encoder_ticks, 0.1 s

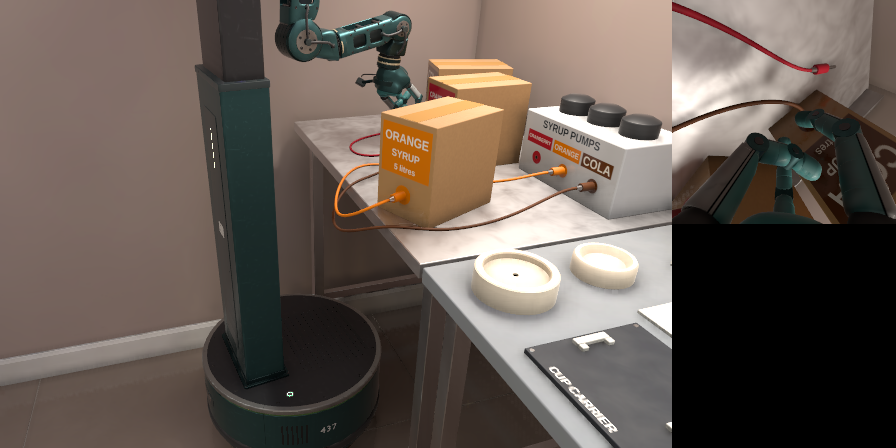R joints -3 -12 113 4 -107 -6, 375 46 900, 54 17 -82, 82 10 56, 35, tips 0 29 106, 21 12 152, -20 12 152. Torso joints 821. Base. Camera -418 -1195 1290, 38 81 -45, 91 -42 0
2011,1915,3329,2098,831,1976,35,0,29,106,21,12,152,-20,12,152,821,0,0,2048

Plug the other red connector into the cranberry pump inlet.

1867,1970,3295,2081,831,2094,35,0,30,106,21,13,152,-20,12,152,821,0,0,2048
